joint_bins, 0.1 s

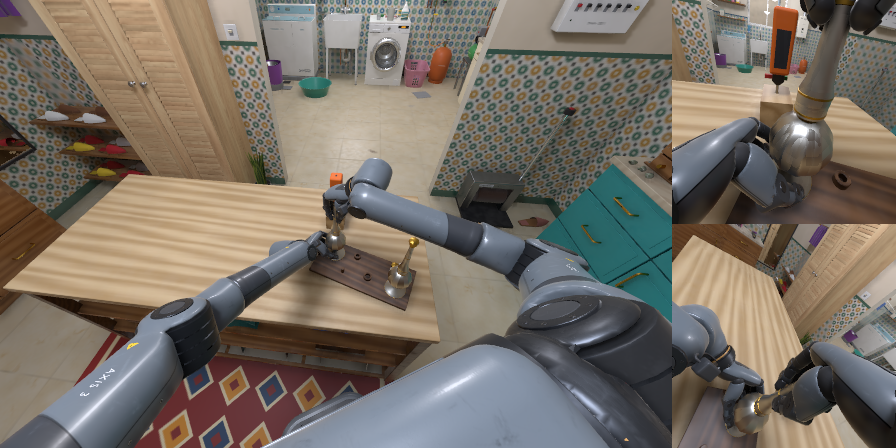R joints 21 54 -33 113 43 -61 25, 575 -206 206, -1 0 -100, 93 38 -1, 7, tips 17 35 124, 25 59 124, 6 58 125, -14 43 56. L joints 55 -2 -80 36 93 -12 28, 582 -199 27, -25 -64 -73, -95 29 7, 25, tips 21 -18 124, 26 -74 124, 6 -44 69, -13 -42 61. Torso joints 782. Base. Camera 117 -27 738, 61 -24 -75, -37 -93 0

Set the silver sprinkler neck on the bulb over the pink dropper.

129 115 124 126 100 104 168 0 128 128 128 128 128 128 128 128 128 128 128 128 128 128 129 127 128 128 127 24 128 128 128 128 128 128 128 128 128 128 128 128 128 128 128 128
